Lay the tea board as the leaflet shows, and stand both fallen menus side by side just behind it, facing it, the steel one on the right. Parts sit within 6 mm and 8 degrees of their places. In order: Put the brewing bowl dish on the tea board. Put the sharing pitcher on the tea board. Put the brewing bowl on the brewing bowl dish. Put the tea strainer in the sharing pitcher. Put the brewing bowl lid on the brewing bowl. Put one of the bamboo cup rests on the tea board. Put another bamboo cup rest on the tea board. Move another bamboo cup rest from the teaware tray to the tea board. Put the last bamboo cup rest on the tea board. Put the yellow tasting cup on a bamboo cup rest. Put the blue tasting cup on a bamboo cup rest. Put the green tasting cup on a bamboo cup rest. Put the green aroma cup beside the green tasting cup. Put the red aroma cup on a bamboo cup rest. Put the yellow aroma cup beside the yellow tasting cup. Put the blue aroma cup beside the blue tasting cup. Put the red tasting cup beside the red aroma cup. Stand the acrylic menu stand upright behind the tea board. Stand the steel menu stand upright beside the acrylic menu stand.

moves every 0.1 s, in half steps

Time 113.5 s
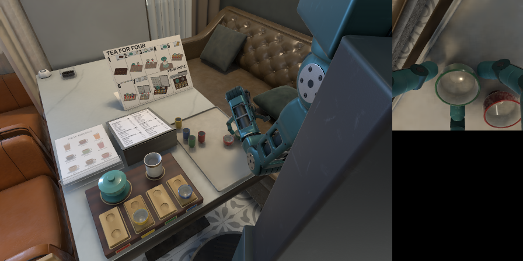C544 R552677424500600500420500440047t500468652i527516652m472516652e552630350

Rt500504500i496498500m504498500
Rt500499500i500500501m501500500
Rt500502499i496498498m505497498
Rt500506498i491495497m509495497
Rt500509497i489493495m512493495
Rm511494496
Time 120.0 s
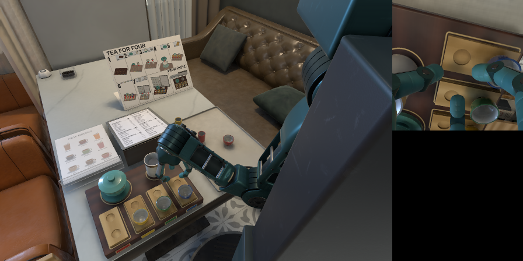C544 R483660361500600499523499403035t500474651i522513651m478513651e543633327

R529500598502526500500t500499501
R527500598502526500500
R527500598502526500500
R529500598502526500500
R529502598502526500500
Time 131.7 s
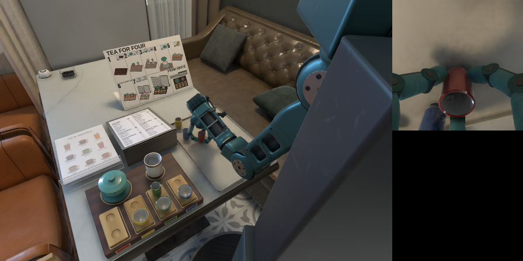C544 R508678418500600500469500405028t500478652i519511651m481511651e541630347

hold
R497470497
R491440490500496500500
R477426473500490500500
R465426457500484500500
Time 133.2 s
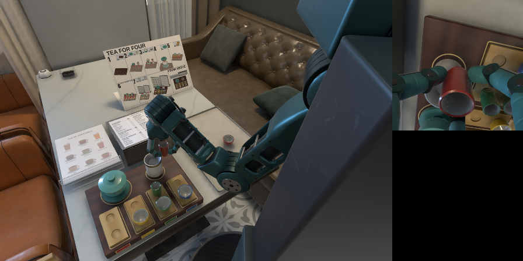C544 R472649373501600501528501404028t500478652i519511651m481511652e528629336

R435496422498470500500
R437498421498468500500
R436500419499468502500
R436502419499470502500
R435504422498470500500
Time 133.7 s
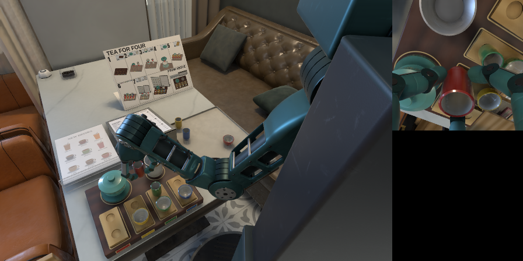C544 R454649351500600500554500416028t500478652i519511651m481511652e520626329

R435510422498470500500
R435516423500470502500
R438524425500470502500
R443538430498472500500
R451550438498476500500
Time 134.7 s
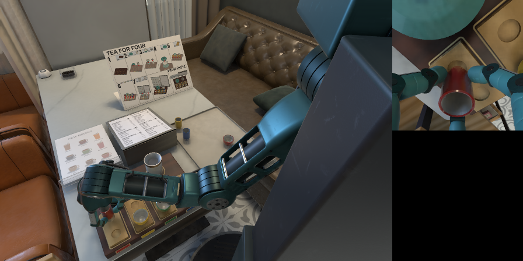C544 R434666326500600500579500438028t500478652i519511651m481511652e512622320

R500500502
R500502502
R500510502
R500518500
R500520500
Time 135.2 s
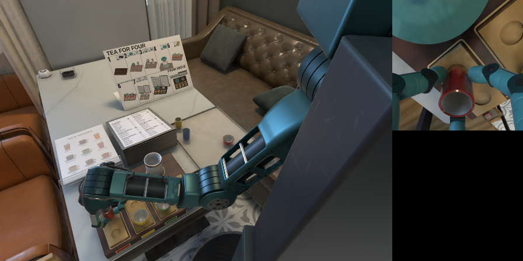C544 R434668326500600500579500438028t500478652i519511651m481511652e513622320

R500518500t500506498i493496498m508496497
R500512500t500502499i498499499m503499499
Rt500499500i501500500m499500500
Rt500498500m499501500
Rt500498500i501501500m498501500
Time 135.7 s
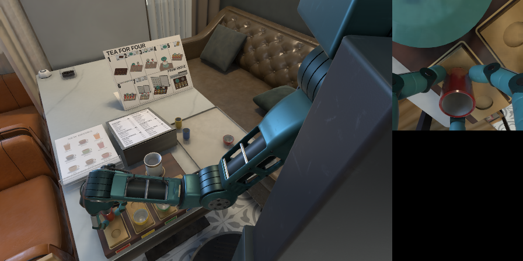C544 R434670326500600500579500438031t500476652i521512652m479512652e513622320

Rt500498500i502501500
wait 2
Rt500499500m499501500
Rt500499500i501501500m498501500
Rt500499500
Ri501501501
hold
R502496500t500499500i501501500m499501500
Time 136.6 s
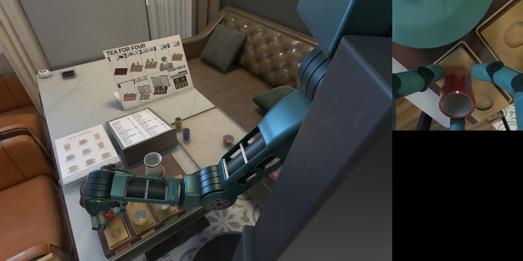C544 R434670326500600500579500438038t500473652i524514653m477514652e513622320

R502480500
R500462500
R500442500
R501432504500502500500
R511436528500510498500
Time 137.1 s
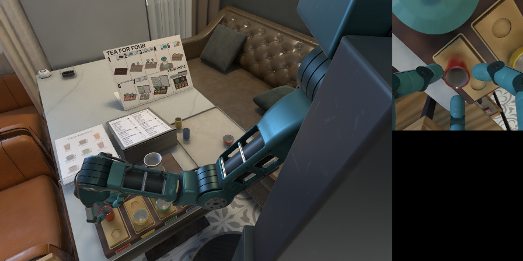C544 R434657327499600500578500437039t500472652i524514652m476514652e511621320

R525448558500520498500
R533470580498530499500
R537490592496534499500
R541500597495536497500
R541500597498536499500
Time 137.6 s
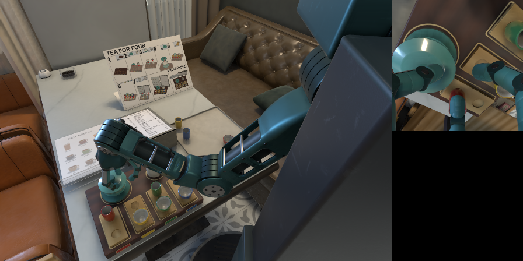C544 R444651350500600496556497417039t500472652i524514652m476514652e512622329

R541500597498536499500
R543500596498536499500
R541500597496536501500
R541500597496536501500
R541500597498536500500
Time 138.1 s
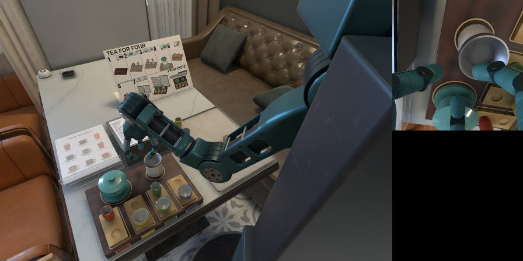C544 R455651377498600493525494403039t500472652i524514652m476514652e515622340

R541500597498536500500
R540500595498534500500
R540500595498534500500
R541500597498536500500
R541502597498536500500
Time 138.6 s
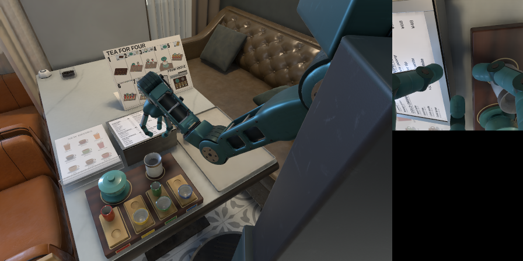C544 R466652403494599491491491401039t500472652i524514652m476514652e517619353

R541504597499536502500
R543506596499536502500
R542510595499536502500
R540516593499534502500
R539526591499534502500
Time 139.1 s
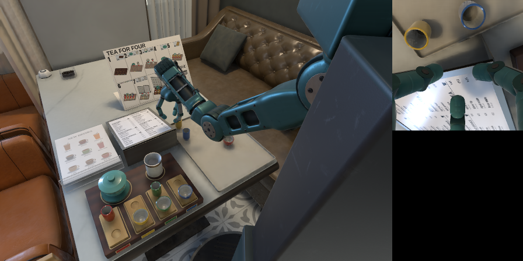C544 R477655429489599491460487409039t500472652i524514652m476514652e518611368

R536536584500532502500
R525544560500522502500
R515544535502512501500
R505528513502506501500
hold
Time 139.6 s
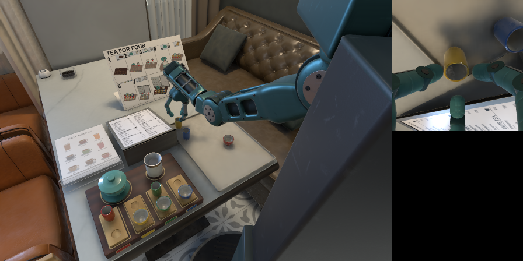C544 R482664441486599493446486417039t500472652i524514652m476514652e519605377

hold
R500500500
hold
R500502500
R500514500
R500530500
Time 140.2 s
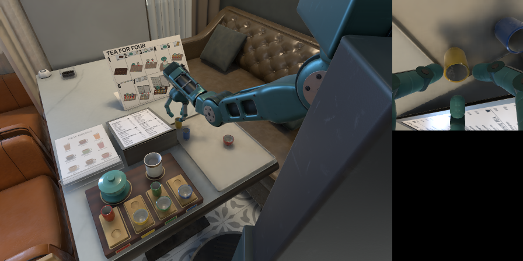C544 R482666441486599493446486417039t500472652i524514652m476514652e519605377

R500542500
R500546500
R500540502
R500528502
R500516500
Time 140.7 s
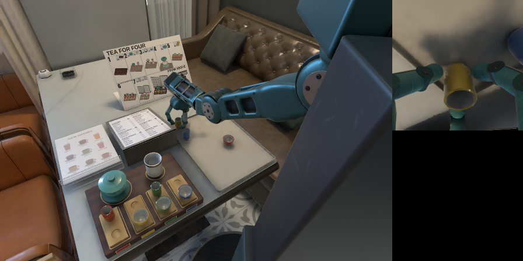C544 R482676441486599493447486417039t500472652i524514652m476514652e518603378

hold
hold
Rt500502500i499499500m501499500
Rt500507500i494496500m506496500
Rt500503500i498499500m502499500
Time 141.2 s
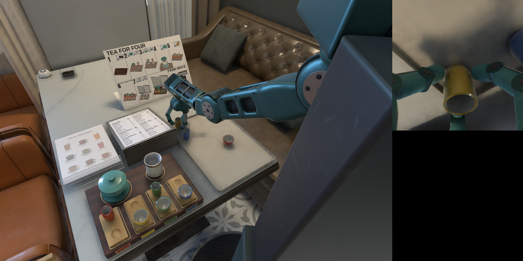C544 R482677441486599493447486417033t500476652i522512652m478513652e518603378

Rt500503499i495497498m505497498
Rt500506497i491495496m509495496
Rt500508497i489494496m511494496
hold
hold
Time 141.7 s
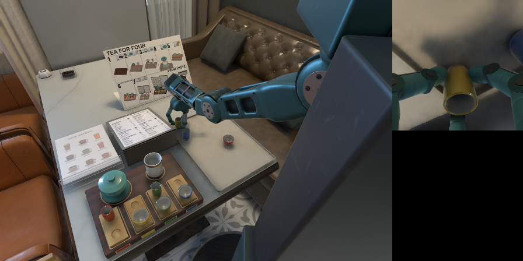C544 R482677441486599493447486417028t500478651i520511652m481511651e518603378

hold
R500468498
R498434492500498500500
R495412479500496500500
R489406464500492500500
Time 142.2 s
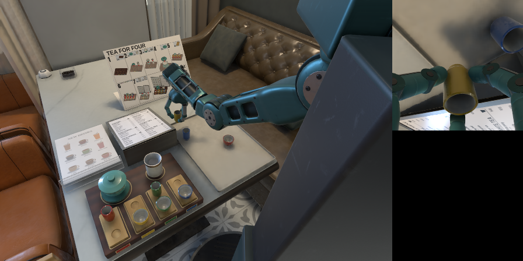C544 R482662438486599494448487416028t500478651i520511652m481511652e520607375

R481414443498488499500
R477430425498484499500
R474452412498480499500
R471472402498478499500
R468486397498476500500
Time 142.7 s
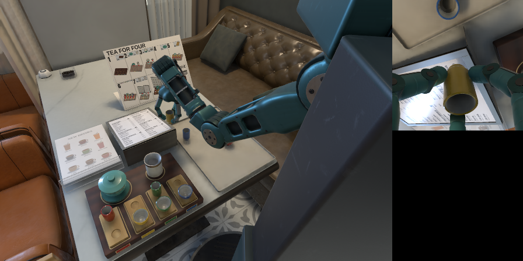C544 R475648416488599491463487408028t500478651i520511652m481511652e518614364

R467496395498476500500
R467500395498476499500
R467500395498478499500
R470500396498478500500
R470500396500478500500
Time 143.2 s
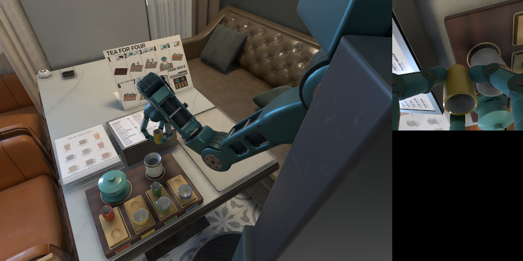C544 R466648387490599488484487402028t500478651i520511652m481511652e518621349

R468500397500476500500
R468502397498476500500
R470504396498478500500
R468506397498478500500
R468514399498478500500
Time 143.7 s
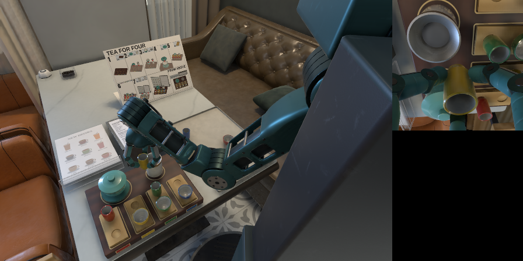C544 R457649359493599487505487401028t500478651i520511652m481511652e517624336

R471524400498478500500
R473540408498480500500
R476552420500482500500
R484560444500488500500
R491556471498494500500
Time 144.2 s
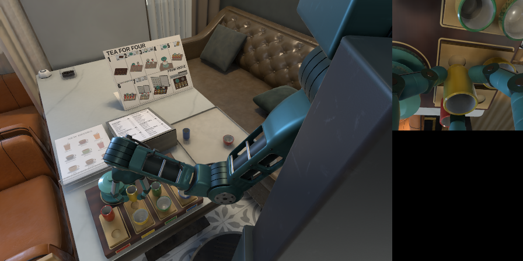C544 R451662338496599486520487403028t500478651i520511652m481511652e519626326

R496534491
R500510498
Rt500506498i490494495
hold
R500502500
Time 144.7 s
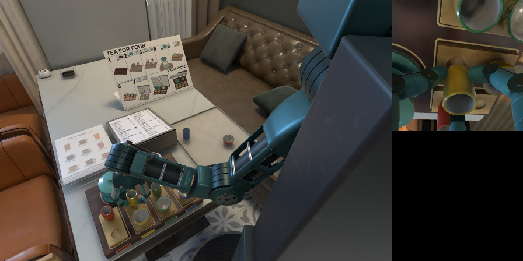C544 R451665337495599485521486403028t500478652i519511652m481511652e520626326

R500510500
R500520500
R500522500
R502518500502500500500t500504498i493495497m507496497
R500508500t500501499i498498499m502499499
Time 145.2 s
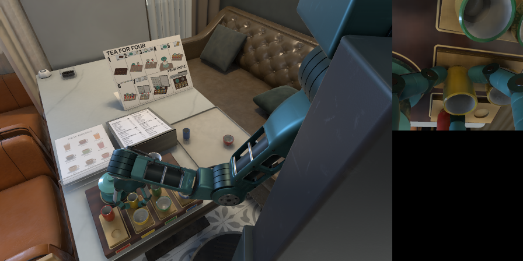C544 R451669337495599486521487403028t500478651i520511652m481511652e521627325

R500502500t500499500i501500500m499500500
Rt500499500i501501500m499501500
Rt500498500i501501500m498501500
Rt500498500i501501500
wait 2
Rt500499500i501501500m499501500
Rt500498500
Rt500498501
R500498500t500498501i502501501m498501501
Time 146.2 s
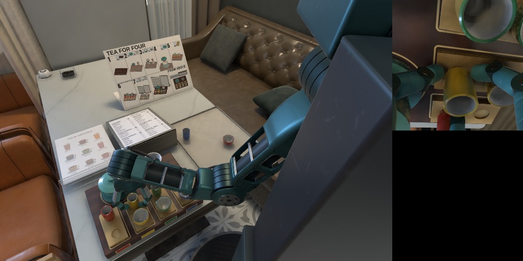C544 R451669337496599486521487403036t500473652i523513652m477513652e521627325

R500484500
R500468500
R500454500
R499446504
R502442532500510498500
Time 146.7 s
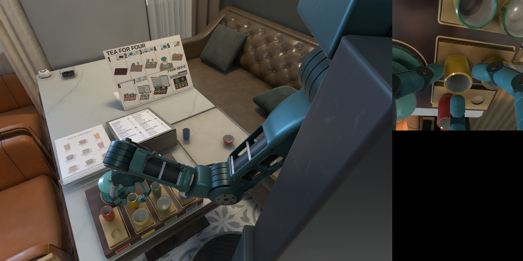C544 R451660338495599486521487403039t500472652i524514653m476514653e519625326

R503446563501522498500
R507462587503530497500
R512480596505534497500
R519492600505536497500
R523496599505536497500
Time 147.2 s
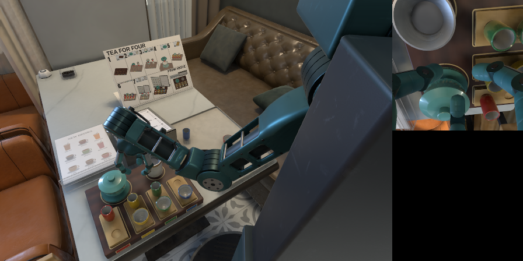C544 R454651360494599490493490401039t500472652i524514653m476514653e513622334

R529498598503536497500
R532498595503534497500
R538500594505534497500
R542500593505534497500
R547500589505534497500
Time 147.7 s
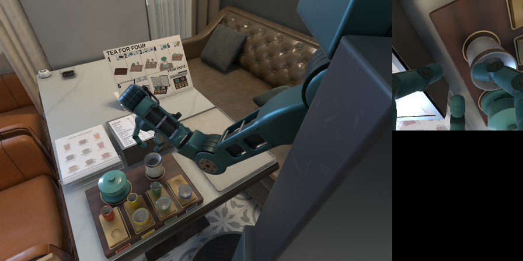C544 R463651387494600495461493408039t500472652i524514653m476514653e513619346

R551500586503534495500
R554500585503534495500
R560502584503532495500
R563508579503532495500
R566516574503532495500
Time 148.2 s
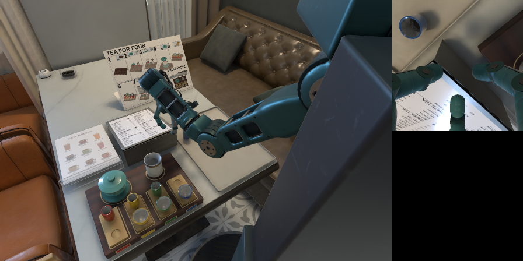C544 R479652410498600498434497425039t500472652i524514653m476514653e516616358

R564532566503530497500
R557546556503526497500
R540554535501518498500
R520550515501510498500
R507532504
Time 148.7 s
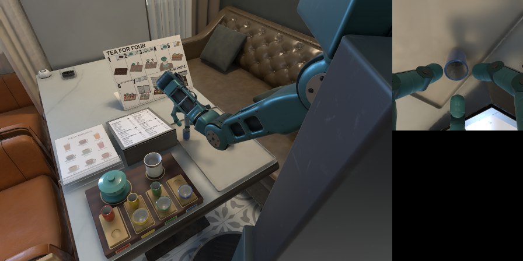C544 R492664422500600500420500440039t500472652i524514653m476514653e521616363

hold
hold
hold
hold
R500514500
R500532502
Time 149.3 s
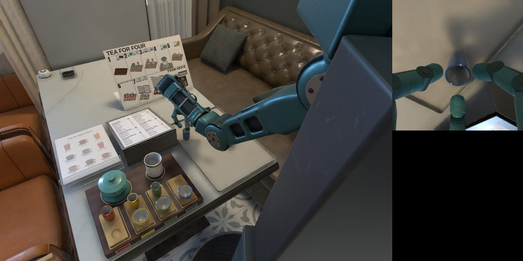C544 R492666422500600500420500440039t500472652i524514653m476514653e521616363

R500544500
R500546500
R500538500
R500528500
R500514500
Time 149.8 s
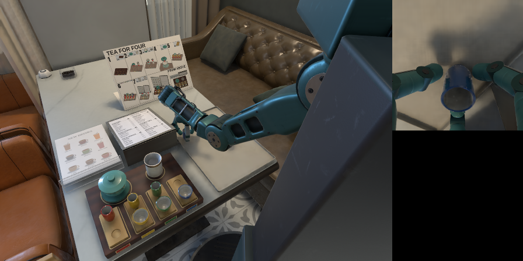C544 R492677423500600500420500440039t500472652i524514653m476514653e522616363

R500504500
hold
Rt500505500i495497500m505497500
hold
Rt500505500i495497500
Rt500505500i495497500m505497500
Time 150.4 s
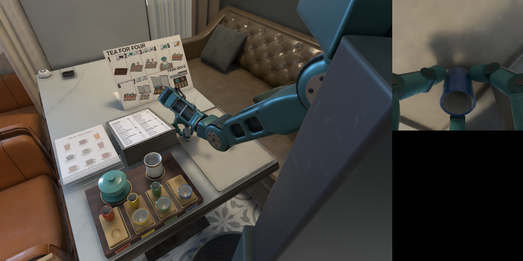C544 R492678423500600500420500440030t500477653i520512653m480512653e522616363

Rt500501500i497498499m503498499
Rt500504498i493496497m507496497
Rt500508496i489494494m511494494
Rt500509496i488493494m512493494
hold
Rm511494495
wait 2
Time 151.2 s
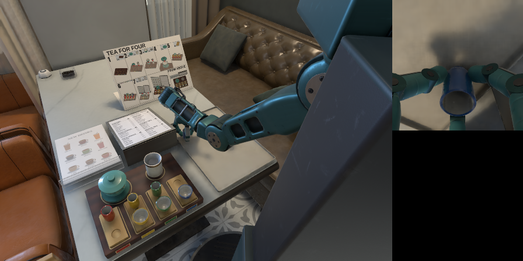C544 R492678423500600500420500440028t500478652i519511653m481511652e522616363

R500470498500498500500
R499438496
R498416484500492500500
R497406472498484500500
R497418453498474500500
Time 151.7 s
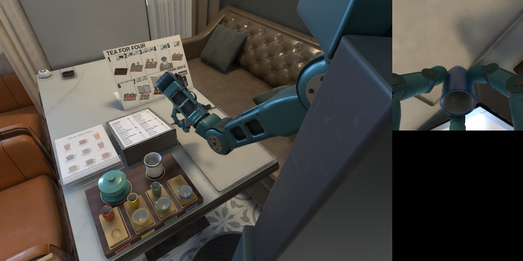C544 R491658418500600500426500433028t500478652i519511653m481511652e522618361

R495438439500468500500
R494464434500464498500
R491484432498462499500
R493496432498462499500
R493500432500462500500
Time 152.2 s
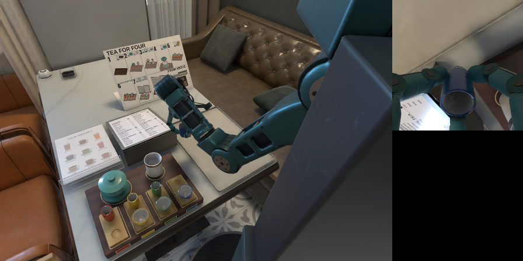C544 R489652400500600500453501412028t500478652i519511653m481511652e526624349

R493500432500464500500
R494500434498464500500
R494500434498464500500
R492502434498462500500
R491502432500462500500
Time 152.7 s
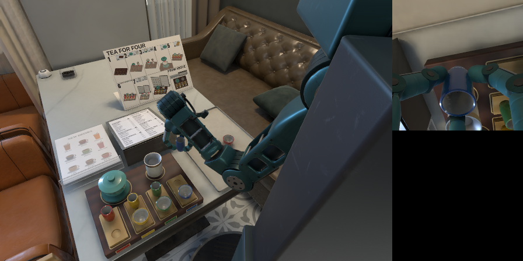C544 R487652381500600500486500401028t500478652i519511653m481511652e532630338

R493504432500464500500
R493508432498464500500
R494514434498464500500
R494528434498464500500
R493542438498466500500
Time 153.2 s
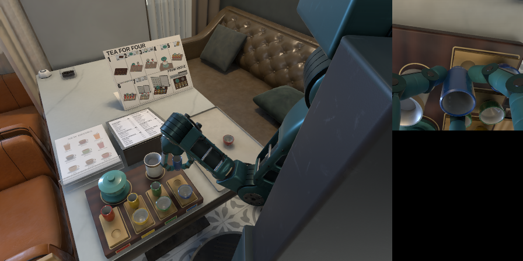C544 R485657363500600500521500402028t500478652i519511653m481511652e541633329

R495552456500476500500
R499552478500488500500
R500534492
hold
hold
hold
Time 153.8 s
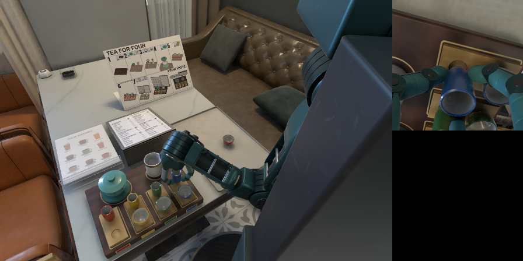C544 R485665358500600500529500404028t500478652i519511653m481511652e548634326

R500510500
R502520500
R502520500
R500516500t500506498i491494496m508495497
R500510500t500502499i497498499m503498499
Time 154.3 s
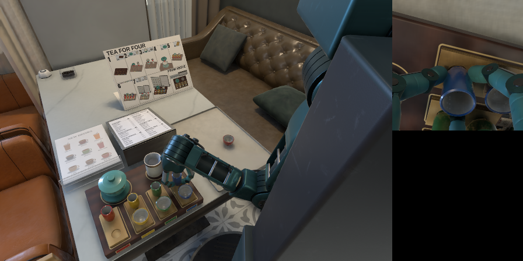C544 R485669358500600500529500404028t500478652i519511653m481511652e550634326

R500504500500498500500t500499500i501500500m499500500
Rt500499500i501501500m499501500
Rt500498500i502501500m498501500
Rt500498500i502501500m498501500
Rt500496500i503502500m497502500
Rt500498500
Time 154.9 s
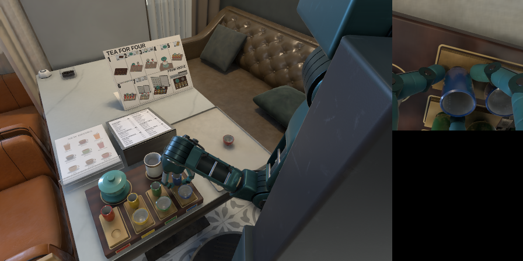C544 R485670358500600500529500404035t500474652i522513653m478513653e550634326

Rt500498500
hold
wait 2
R500480500i500500499
R500458500
R498440500
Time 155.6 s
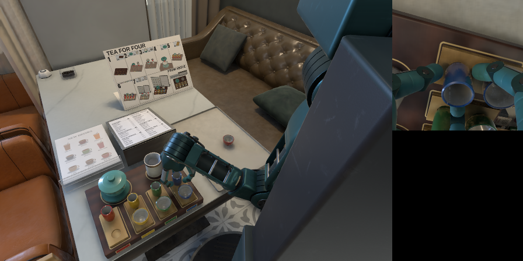C544 R485665358500600500529500404038t500473652i524514652m476514653e548634326

R503436505500502500500t500497500i502501500m498501500
R529458532500508500500t500492500i507504500m493504499
R556486560500516500500t500492500i507504500
R569500571500520500500m494503500
R570500573500520500500
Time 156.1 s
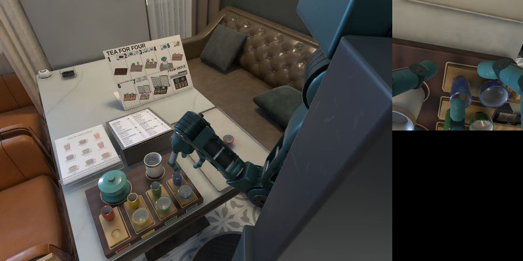C544 R495657369500600500520500402053t500465652i530517652m470517652e549634328

R568500574500518498500
R568500574501518498500
R568502574502520500500
R568502574502520500500
R568502574502520500500
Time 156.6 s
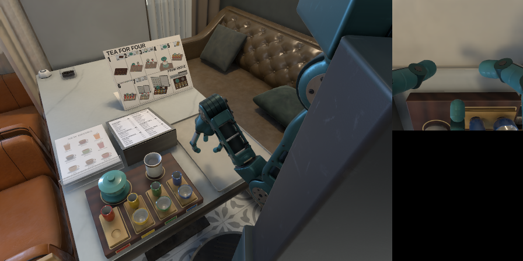C544 R514657389500600499501499400055t500464652i531518652m469518653e551634330

R568504574502520500500
R568508574501520498500
R566514572501518498500
R563526569502518500500
R559536562502516500500
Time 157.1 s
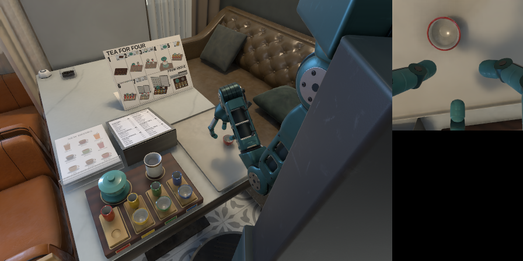C544 R532660409500600499483499401055t500464652i531518652m469518653e551633338

R542544543502512500500
R521544526
R506528509501502498500
R500510502
hold
